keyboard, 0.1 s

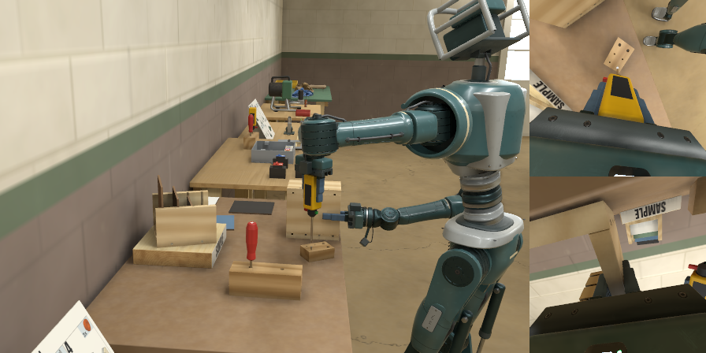R 216 592 1752, -99 -1 11, -11 -1 -99, 18. L 152 474 1577, 2 100 0, 68 -1 -73, 42. Base. Camera 680, 0 25 97, 100 -1 0

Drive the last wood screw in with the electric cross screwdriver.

R> x18 L> f2 x10
